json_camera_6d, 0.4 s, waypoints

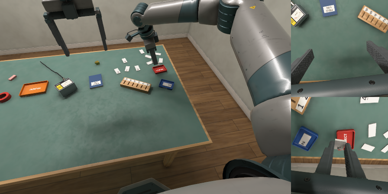R 53 -206 771, 27 48 83, -15 -83 53, 24. L -223 -180 515, 0 63 78, 96 -21 18, 128. Camera 577, 0 -63 -78
{"right": {"position": [0.053, -0.206, 0.771], "rotation": [-0.951, 0.271, 0.151, -0.153, -0.832, 0.533], "gripper": 0.024}, "left": {"position": [-0.223, -0.180, 0.515], "rotation": [-0.278, -0.747, 0.604, 0.961, -0.215, 0.176], "gripper": 0.128}}

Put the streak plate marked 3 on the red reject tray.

{"right": {"position": [0.076, -0.201, 0.826], "rotation": [-0.787, 0.531, 0.315, -0.292, -0.770, 0.568], "gripper": 0.018}, "left": {"position": [-0.223, -0.180, 0.515], "rotation": [-0.278, -0.748, 0.603, 0.961, -0.216, 0.175], "gripper": 0.128}}
